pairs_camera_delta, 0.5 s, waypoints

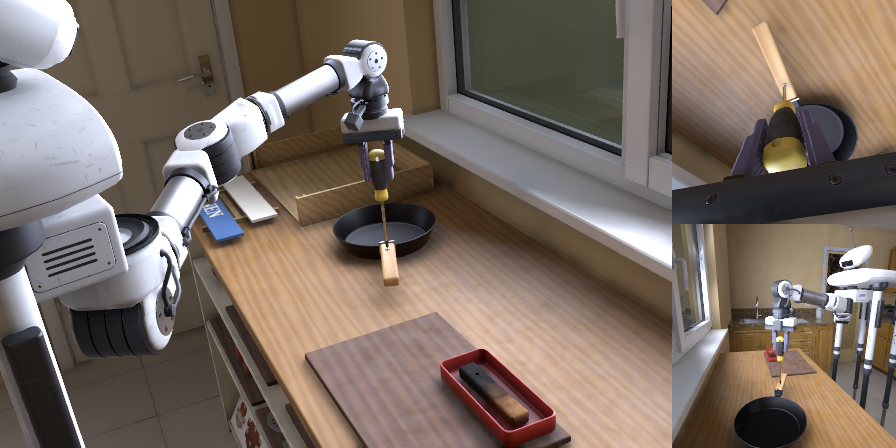R 83 -97 1518, 14 91 40, -97 5 22, 33. Base. Camera 760, -12 -91 -40

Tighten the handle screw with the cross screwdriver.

position x=-2 y=-1 z=+1 rotation rx=-9.7 ry=-61.6 rz=-27.2 grip=-9 | base forward=+0 left=+0 turn_left=+0.0
